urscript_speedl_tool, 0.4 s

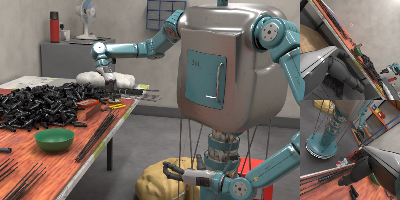R -172 419 1593, 0 100 0, 51 0 -86, 49, tips 15 3 126, 15 90 125, 6 44 74. L 126 492 1061, -33 -8 94, 94 -17 31, 96, tips 15 12 123, 21 -106 124, 4 -106 125. Camera 553, 1 26 97, 100 -4 0

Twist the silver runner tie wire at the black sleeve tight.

speedl(in_tool([0.000, 0.000, 0.030, 0.00, 0.01, 1.19]), a=5) # right
rq_move(179) # right
set_thumb([0.000, 0.033, 0.000]) # right
set_index([0.000, -0.037, 0.000]) # right
set_middle([0.000, 0.000, 0.000]) # right
speedl(in_tool([0.000, 0.000, 0.000, 0.00, 0.00, 0.00]), a=5) # left
rq_move(0) # left
set_thumb([0.000, 0.000, 0.000]) # left
set_index([0.000, 0.000, 0.000]) # left
set_middle([0.000, 0.000, 0.000]) # left
